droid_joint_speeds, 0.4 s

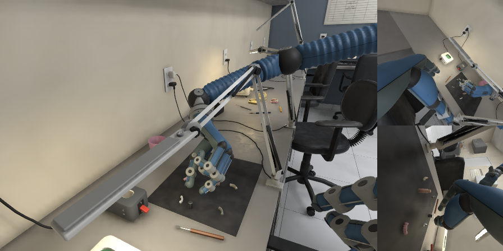R joints 71 39 98 48 145 64 23, 867 -280 68, 65 44 -62, -56 83 1, 11, tips 26 49 199, 28 101 200, 11 70 120, -19 65 107. L joints 141 15 17 107 59 -11 -18, 711 52 313, -8 -80 -59, -89 -21 41, 154, tips 26 17 196, 37 -167 198, 7 -168 200, -22 -169 194. Torso joints 244. Camera 1032 229 505, -25 -88 -41, -96 29 -4

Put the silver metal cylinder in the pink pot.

[-0.10, -0.21, 0.16, -0.30, -0.08, 0.05, -0.11, 0.93, 0.000, 0.000, 0.000, 0.000, 0.000, 0.000, 0.000, 0.000, 0.000, 0.000, 0.000, 0.000, 0.00, 0.00, 0.00, 0.00, 0.00, 0.00, 0.00, 0.00, 0.000, 0.000, 0.000, 0.000, 0.000, 0.000, 0.000, 0.000, 0.000, 0.000, 0.000, 0.000, 0.000]
